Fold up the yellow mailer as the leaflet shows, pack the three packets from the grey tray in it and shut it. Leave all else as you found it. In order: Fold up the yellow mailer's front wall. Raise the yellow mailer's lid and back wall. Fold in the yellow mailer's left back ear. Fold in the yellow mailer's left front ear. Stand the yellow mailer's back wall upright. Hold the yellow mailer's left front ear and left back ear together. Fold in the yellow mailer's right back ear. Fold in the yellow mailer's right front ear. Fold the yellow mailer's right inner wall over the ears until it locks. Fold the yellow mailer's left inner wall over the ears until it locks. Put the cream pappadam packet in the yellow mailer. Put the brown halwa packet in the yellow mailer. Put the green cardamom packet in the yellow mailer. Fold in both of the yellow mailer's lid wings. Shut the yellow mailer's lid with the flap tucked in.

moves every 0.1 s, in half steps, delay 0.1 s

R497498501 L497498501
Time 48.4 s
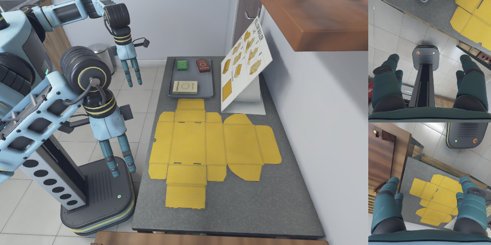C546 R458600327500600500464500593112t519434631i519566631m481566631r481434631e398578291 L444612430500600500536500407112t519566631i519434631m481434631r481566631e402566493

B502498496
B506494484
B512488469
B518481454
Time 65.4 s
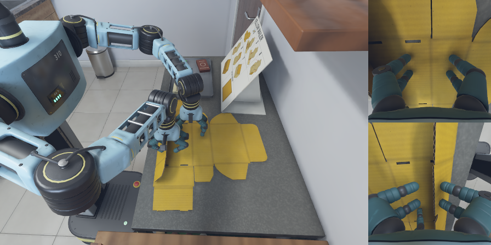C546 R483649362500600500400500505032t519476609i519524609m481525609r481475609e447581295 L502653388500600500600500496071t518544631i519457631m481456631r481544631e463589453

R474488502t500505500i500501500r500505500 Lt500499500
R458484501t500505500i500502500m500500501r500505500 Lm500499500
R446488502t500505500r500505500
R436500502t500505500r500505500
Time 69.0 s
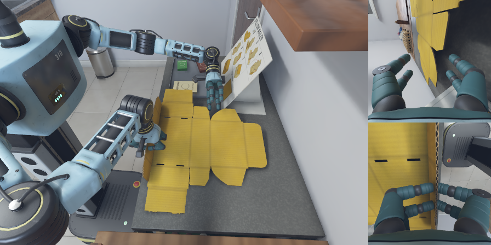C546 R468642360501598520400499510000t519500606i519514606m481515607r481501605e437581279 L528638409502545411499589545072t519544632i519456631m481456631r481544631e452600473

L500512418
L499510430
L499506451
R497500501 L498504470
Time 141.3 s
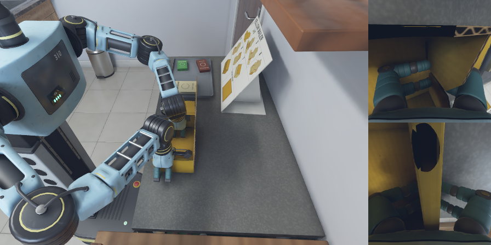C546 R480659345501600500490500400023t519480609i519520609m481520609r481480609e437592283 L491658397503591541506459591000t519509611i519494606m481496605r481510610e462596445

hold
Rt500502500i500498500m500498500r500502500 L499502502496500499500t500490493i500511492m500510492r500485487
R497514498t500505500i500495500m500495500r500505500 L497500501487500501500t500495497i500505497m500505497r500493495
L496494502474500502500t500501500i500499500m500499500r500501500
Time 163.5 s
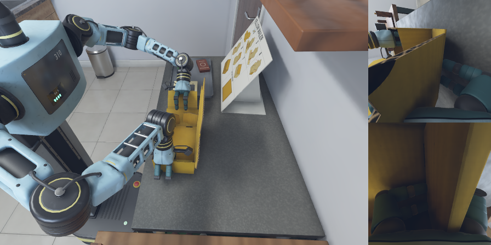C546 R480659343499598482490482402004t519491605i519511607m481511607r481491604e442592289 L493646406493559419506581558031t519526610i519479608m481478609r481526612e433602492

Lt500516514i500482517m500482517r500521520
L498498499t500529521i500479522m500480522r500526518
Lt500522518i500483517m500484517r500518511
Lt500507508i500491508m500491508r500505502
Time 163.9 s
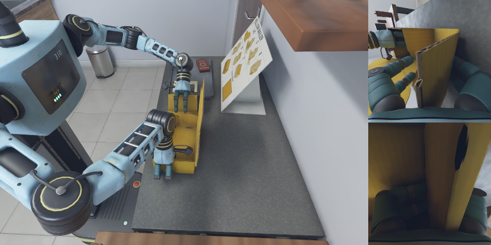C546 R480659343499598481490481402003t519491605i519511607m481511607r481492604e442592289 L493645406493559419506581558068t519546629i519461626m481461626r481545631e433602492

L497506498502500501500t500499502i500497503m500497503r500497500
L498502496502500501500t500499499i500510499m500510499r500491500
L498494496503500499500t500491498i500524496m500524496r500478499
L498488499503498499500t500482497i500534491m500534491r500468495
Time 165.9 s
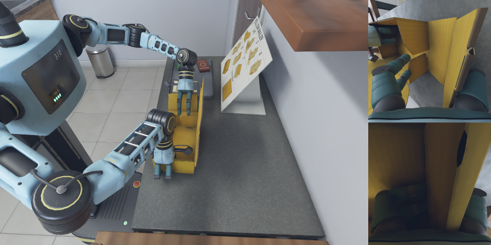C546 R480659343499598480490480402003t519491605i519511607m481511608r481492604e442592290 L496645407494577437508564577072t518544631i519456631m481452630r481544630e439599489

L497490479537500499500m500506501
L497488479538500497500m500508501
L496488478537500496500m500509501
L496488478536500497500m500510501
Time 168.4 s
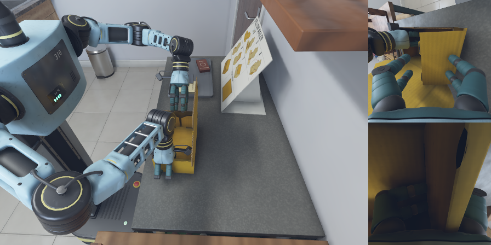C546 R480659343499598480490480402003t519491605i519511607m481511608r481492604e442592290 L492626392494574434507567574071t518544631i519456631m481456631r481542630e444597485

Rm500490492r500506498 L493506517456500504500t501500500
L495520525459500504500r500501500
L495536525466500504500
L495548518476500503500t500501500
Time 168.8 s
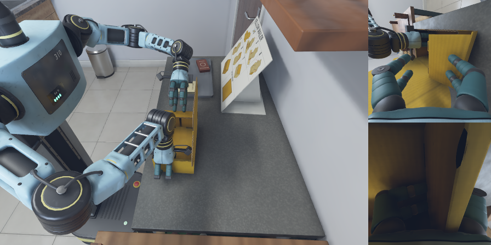C546 R480659343499598480490480402003t519491605i519511607m481511607r481492604e442592290 L491626394492554416505584554070t519543631i519456631m481456631r481543631e437601490

L496554507490500501500r500502500
L496560495504500501500t500507500r500507500
L495556489509500501500t500514500r500514500
Lt500522501r500522501
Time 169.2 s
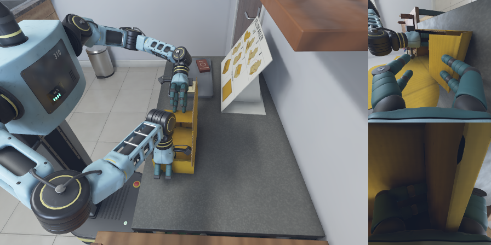C546 R480659343499598480490480402004t519491605i519511607m481511607r481492604e442592290 L491631397492546412505589546055t519527629i519456631m481456631r481528629e433604491

R502502497500500500500 L502498497497500501500t500529502r500530502
L504502498500500500500t500533502r500535502
Lt500537500r500537500
Lt499534497r500534497
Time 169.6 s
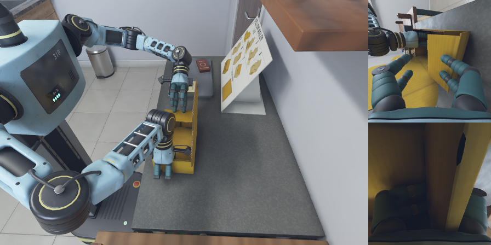C546 R480659343499598481490481402004t519491605i519511607m481511607r481491604e442592290 L491630397492548413505588548059t519531630i519456631m481456631r481531630e434603491

Lt499535496r500535496
R502504497 L502520497t499536495r500536494
R502506497 L501508488502500501500t499537495r500537494
R502508497 L500498478503500502500t499537494r500537493
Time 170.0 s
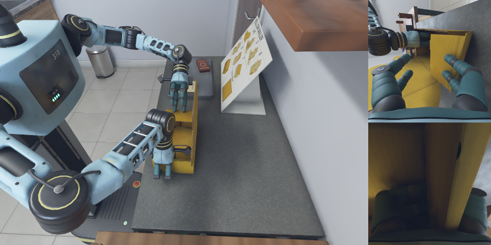C546 R480659343499598480490481402004t519491605i519511607m481511607r481491604e442592290 L491629397493548413505588548064t519536630i519456631m481456631r481536631e434603491

R502508497t500504498i500491493m500491493 L499498466t499534493r500535493
L497506457504500501500t499529492r500530492
L496512449504500501500t499523493r500524493
L495518446503502499500t499517495r500518495
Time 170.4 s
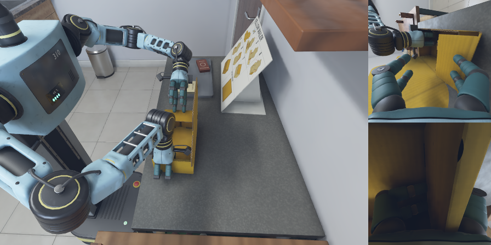C546 R480659343499598480490480402004t519491605i519511607m481511607r481492604e442592290 L490625394493550414504586550082t519554629i519456631m481456631r481555629e436602490

L497524450t499511498r500512497
L497526462494502501500t499504500r500505500
R503504495 L505502496500500500500t499499502r500499502
Lt499495503r500495503
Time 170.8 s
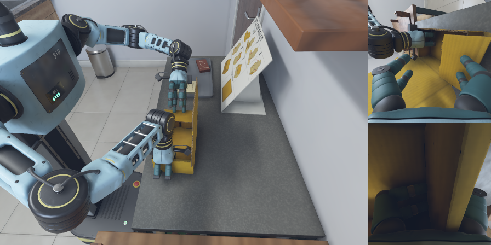C546 R480659343499598480490480402004t519491605i519511607m481511608r481492604e442592289 L490624390494557418505582557091t519563627i519456631m481456631r481564627e440600487

L504502498t499492503r500492503
Lt499489503r500489503
Lt500487502r500488502
Lt501489500r500489501
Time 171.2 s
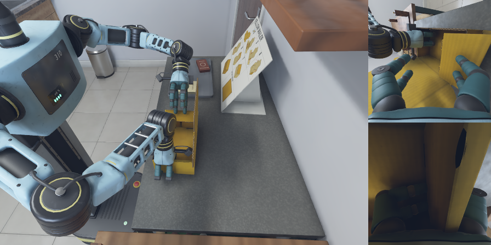C546 R481659343499598481490481402004t519491605i519511607m481511608r481492604e442592289 L491624390493557418505582557083t518555630i519456631m481456631r481556630e440600488

R498504499 Lt501493500r500490501
Lr500492500
Lr500494500
Lr500497500
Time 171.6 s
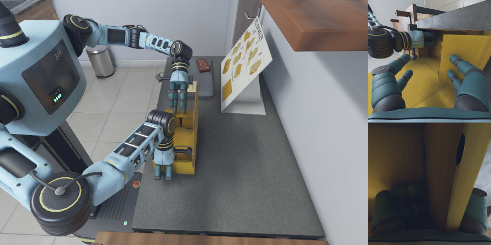C546 R481659343499598480490481402004t519491605i519511607m481511608r481492604e442592289 L491624390493556417505583555072t518544631i519456631m481456631r481544631e439600488

L497496505r500501500
R498506499 L494490513
L492486516500502500500
L493486510t500499500
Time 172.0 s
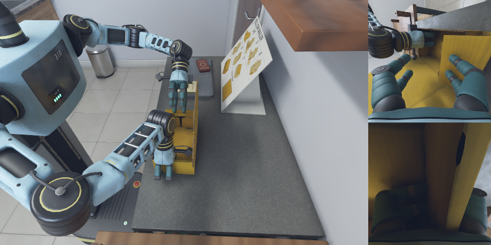C546 R481659343499598481490481402004t519491605i519511607m481511608r481492604e442592289 L491623391494556417505583555072t518544631i519456631m481456631r481542631e439600489

L496490502
L498494499
hold
hold
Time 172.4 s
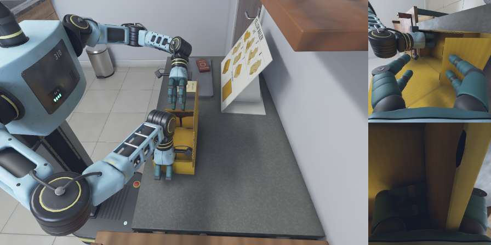C546 R481659343499598481490481402004t519491605i519511607m481511608r481492604e442592289 L490621392493556417505583555071t518544631i519456631m481456631r481543631e438599490

hold
L504494515
L508488534500498500500
L509486562t500500499
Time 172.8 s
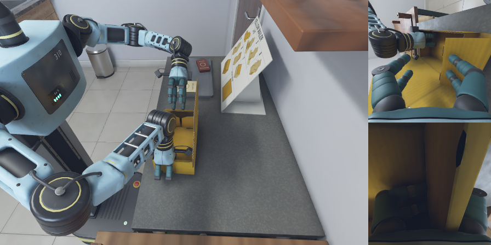C546 R481659343499598481490481402004t519491605i519511607m481511608r481492604e442592289 L490621393493556417505583555071t518543631i519456631m481456631r481543631e438599490

L508490578
L506500591t500501500
L506510595
L505522593503502499500
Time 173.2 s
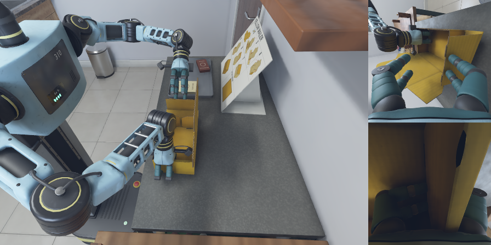C546 R481659343499598481490481402004t519491605i519511607m481511608r481492604e442592289 L492619405494556417505583555071t518544630i519456631m481456631r481543631e433595495

L505528583504502501500
L504520555504500501500
hold
hold
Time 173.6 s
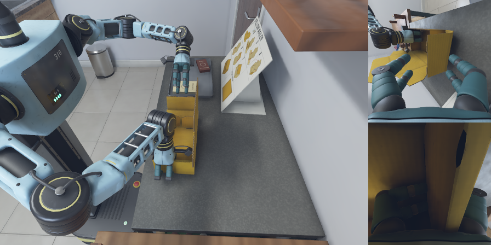C546 R481659343499598481490481402004t519491605i519511607m481511608r481492604e442592289 L493623420493557418505583556072t518544631i519456631m481456631r481543631e428593499

L498500499
hold
L498504496t500497496i500504493m500504493r500497493
L497528483497502501500t500487485i500514483m500514483r500487483
L496554473493502500500t500490494i500507498m500507498r500493498
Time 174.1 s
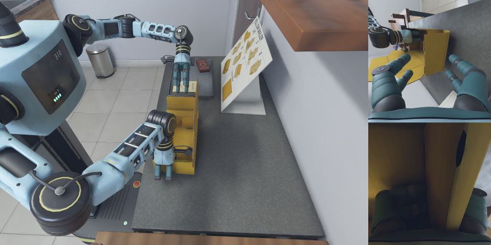C546 R481659343499598481490481402004t519491605i519511607m481511608r481492604e442592289 L493623421493557418504582557070t518543630i519457630m481457630r481542630e428593499

L497576476490502501500t500492498i500512498m500512498r500488498
L497584486490500501500t500497494i500503494m500503494r500498494
L496580488490500501500t500500494i500500493m500500493r500501493
L497566483490498501500t500500494i500498494m500498494r500502494
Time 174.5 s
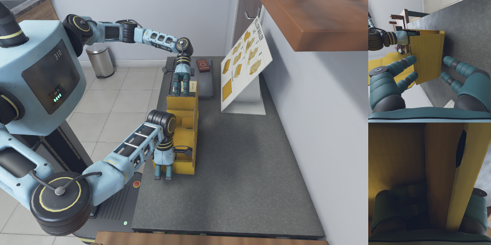C546 R481659343499598481490481402004t519491605i519511607m481511608r481492604e442592289 L493635418492553415505585552045t518531621i519470622m481470622r481530623e428598497

L497546469490498501500t500502499i500498499m500498499r500502499
L495526458490498501500t500494498i500509497m500509497r500491497
L494510448490500501500t500499499i500500499m500500499r500499499
L495498443490500501500t500496498i500505498m500506498r500494498
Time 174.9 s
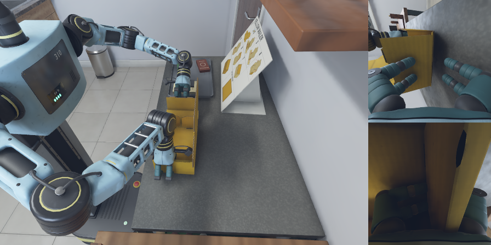C546 R481659343499598481490481402004t519491605i519511607m481511608r481492604e442592289 L492644413492547412504588547046t518531616i519469617m481469617r481531617e429604494

L495490443496500499500t500493496i500510495m500510495r500490495
L494482445506500499500t500501499i500498498m500498498r500502498
L494478448517500500500
L494478448528500497500m500491501
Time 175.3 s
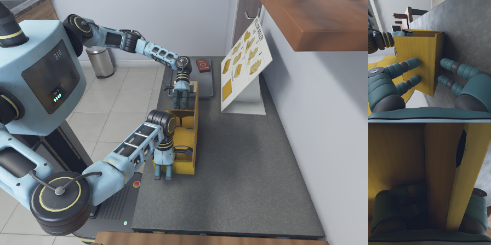C546 R481659343499598481490481402004t519491605i519511607m481511608r481492604e442592289 L491643403492544411504590544033t519525613i519476613m481477613r481524613e431606491

L495482451538500497500i500497501m500493501
L494488455548500496500m500496501
L495494461557500495500m500499500
L496502466564500495500
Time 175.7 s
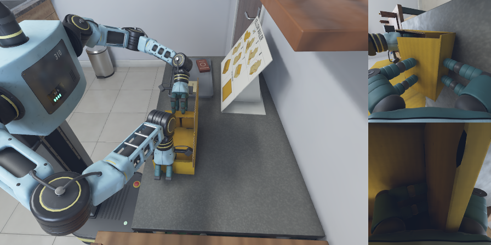C546 R481659343499598480490481402004t519491605i519511607m481511608r481492604e442592289 L490641395492562422505578562044t518530614i519470614m481470614r481530614e437602488

L499512473569500494500
L498520477572500493500
L498526484572500493500
L499530490569498494500
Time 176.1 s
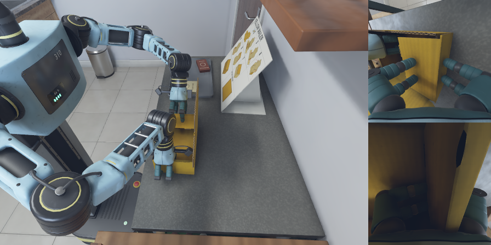C546 R481659343499598481490481402004t519491605i519511607m481511607r481492604e442592289 L490643391495588453508547588044t518530614i519470614m481470614r481530614e449597479

L499530497564498495500
L499528502557500495500m500499501
L498520503538500497500
hold
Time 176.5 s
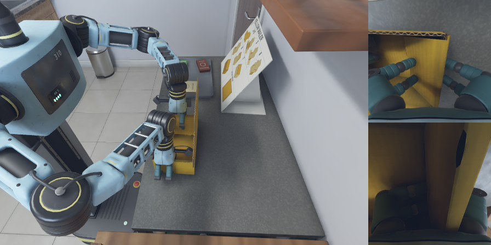C546 R481659343499598481490481402004t519491605i519511607m481511607r481492604e442592289 L490648390499599490509510599044t518530614i519470614m481470614r481530614e458594465

hold
hold
hold
L500506507502502501500t500496496r500496496
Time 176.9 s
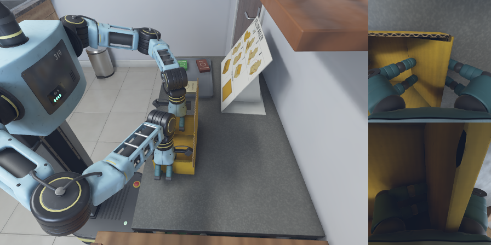C546 R481659343499598481490481402004t519491605i519511607m481511607r481492604e442592289 L490649391500600498509502600044t519530614i519470614m481469614r481530614e459594462

L498512513504502501500r500496497
L499516516r500497497
L498518513t500497498r500497498
L499516512t500496499r500497498
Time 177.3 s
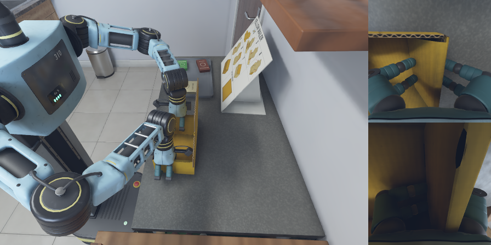C546 R481659343499598481490481402004t519491605i519511607m481511607r481492604e442592289 L490651393500600500509500600040t519526610i519470614m481469614r481527611e459594463

L499516509t500496499r500497498
L498514506t500496500r500497499
L498512503t500495500r500495500
L499510502t500495500r500495500
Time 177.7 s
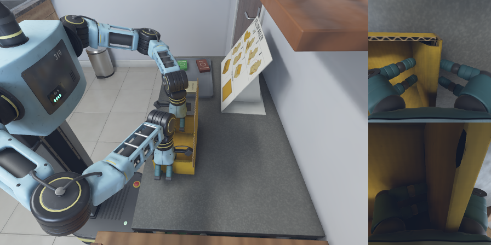C546 R481659343499598481490481402004t519491605i519511607m481511607r481492604e442592289 L490653394500600500509500600036t519522609i519470614m481469615r481524609e458595464

L501510503t500495500r500495500
Lt500495500r500495500
L500506500t500495500r500495500
Lt500495500r500495500
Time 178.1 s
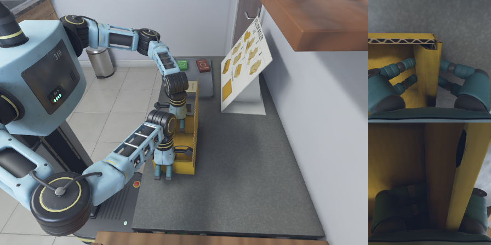C546 R481659343499598481490481402004t519491605i519511607m481511607r481492604e442592289 L490655395500600500509500600030t519515609i519470614m481469615r481518609e458596464

Lt500499500r500495500
Lr500495500
L498500499r500497500
Lt500495497i500509497m500509497r500495496
Lt500491493i500517492m500518492r500489490
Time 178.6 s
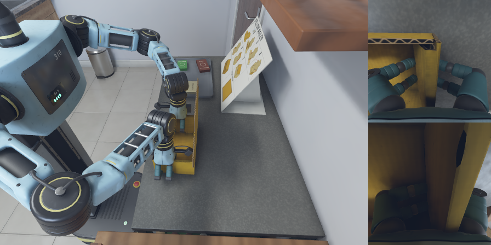C546 R481659343499598481490481402004t519491605i519511607m481511607r481492604e442592289 L491655395500600500509500600027t519513610i519470614m481469615r481513610e458596464

Lt500488491i500523488m500523488r500484486
Li500520490m500520490
Lt500491494i500515493m500515493r500487490
R499506502500500500500 Lt500492497i500509492m500509492r500488493
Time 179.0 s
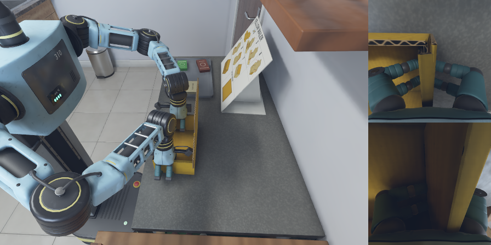C546 R481659342499598481490481402004t519491605i519511607m481511608r481492604e442592289 L491656396500600500509500600007t519507605i519483609m481483609r481507605e458596464

Lt500490497r500487493
hold
hold
L497500493t500493497i500506495m500506495r500490493
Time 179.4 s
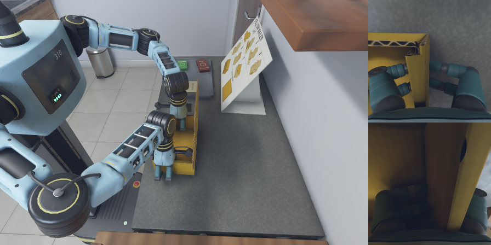C546 R481659342499598482490482402004t519492605i519511607m481512608r481492604e441592288 L491656396499600500509500600003t519504606i519484608m481484608r481504605e458596465

L497504498t500495498i500503497m500503497r500493495
L498508499t500496499i500501498m500501498r500495497
R498506503 L498510499t500498499i500500499m500500499r500496498
L498512496i500500499m500499499r500497498
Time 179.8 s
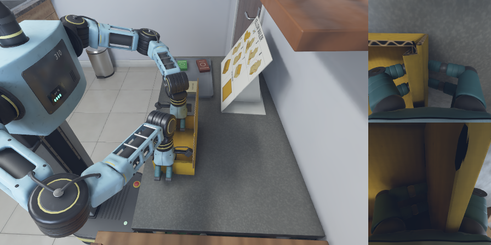C546 R481659342499598481490481402004t519492605i519511607m481512608r481492604e441592288 L491657396499600500509501600004t519502606i519482608m481482609r481503605e457596465

L498514496t500499500i500499500m500499500r500498499
L498516496r500499500
L498518496t500500501m500499500
L497514493i500499500r500500501
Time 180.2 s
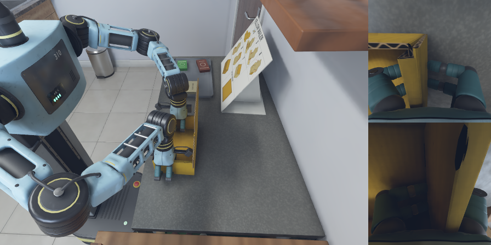C546 R481659342499598481490481402004t519492605i519511607m481512608r481492604e441592289 L491658397500600499509501600006t519502606i519480608m481480608r481502604e457597465

L496510495i500499501m500499501
L498510496m500498502
L498510496i500498502
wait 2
Rt500502500i500495497m500495497r500503499 Li500499501m500499501
Rt500499500i500499500m500499500r500499500 L497510498t500500499i500500501m500499500r500500499
R498500503t500498500i500502500m500502500r500498500 L497504498t500502500i500498500m500498500r500502500
R499492502500500500500t500496500i500504500m500504500r500496500 L498494496t500504500i500496501m500496501r500504500
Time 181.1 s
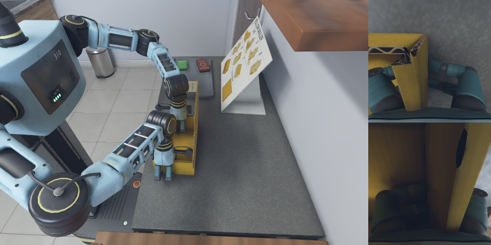C546 R481659342499598481490481402005t519491605i519512608m481513608r481492604e442592289 L491659396500600499509501600007t519503606i519480607m481480607r481503605e457597465

R499478502510500499500t500489501i500510500m500510500r500489502 L497480493t500515501i500491505m500492505r500516502
R499466502520500499500t500483504i500515502m500515502r500484505 L496468492t500526507i500477521m500477521r500527510
R497458501527500499500t500488504i500511503m500513503r500487506 L496458492t500524510i500482521m500482521r500528512
R497458501529500500500i500506502m500506502 L496458492i500489510m500490510r500519510
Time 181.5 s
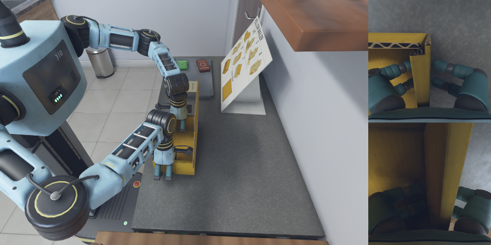C546 R481657343499599486490486401025t519480607i519521609m481521609r481482606e440591286 L491656396500600500510500600031t519518608i519471615m481471615r481517608e457596465

R497470501520500499500i500501501m500501501 L499470494t500508505i500499496m500499496
Rr500498501 Li500505491m500505491
hold
R499500502502500501500
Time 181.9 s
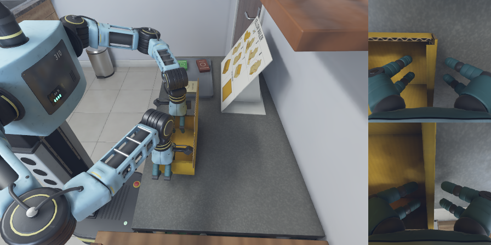C546 R481651343500600499490500401036t519474610i519526610m481526611r481475610e437589281 L491651394500600500509500600056t519534617i519462622m481462622r481535618e458594464

hold
hold
hold
hold
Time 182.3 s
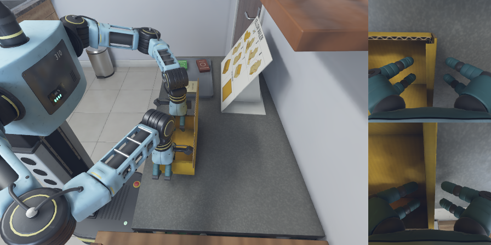C546 R481651343500600500490500401036t519474610i519526611m481526611r481474610e437589281 L491651395500600500509500600054t519535618i519465618m481465618r481535618e458594464

L496500502
R498500503
hold
L499498502
hold
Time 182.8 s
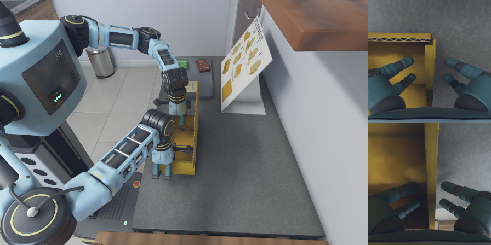C546 R481651344500600500490500401036t519474610i519526611m481526611r481474610e437589281 L491651395500600500509500600054t519535618i519465618m481465618r481535618e458594464

hold
R497464501 L497468501
R497426501 L497434501
R496388495 L498398503
R488374485 L492384512
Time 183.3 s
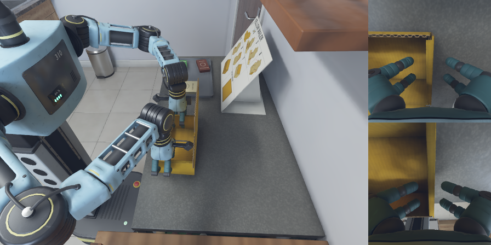C546 R481643343500600500490500401036t519474610i519526611m481526611r481474610e437587280 L491644395500600500509500600054t519535618i519465618m481465618r481535618e459592465

R473380458 L479386534
R457396428 L464400560
R444412404 L453416584
R438424395 L446428594e456464584
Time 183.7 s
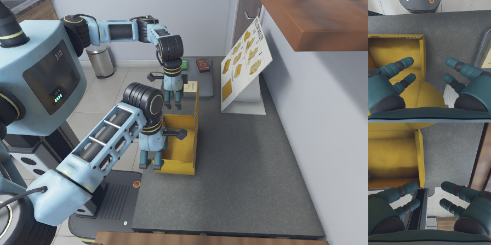C546 R476623335501600501490501401036t519474610i519526611m481526611r481474610e433579274 L487625402501600499510501600054t519535618i519465618m481465618r481535618e458585470

R444438407 L452444586e455460574
R455452427 L462458571e459460561
R472470455 L477476542
hold
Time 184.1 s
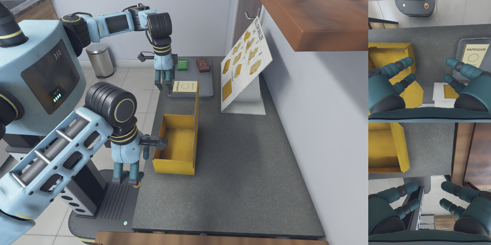C546 R466613320501600501490501401036t519474610i519526611m481526611r481474610e419575263 L479615416501600499509501600054t519535618i519465618m481465618r481535618e450578484

hold
L499500502
hold
hold
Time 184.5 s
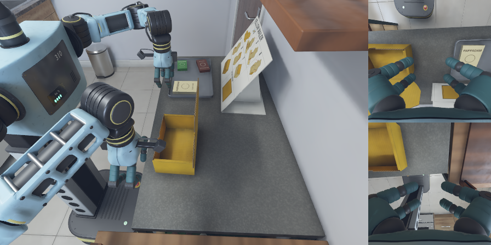C546 R466612318500600500490500401036t519474610i519526611m481526611r481474610e416574262 L479614417500600500509500600054t519535618i519465618m481465618r481535618e449577486

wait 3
L497498501
R497498501
hold
hold
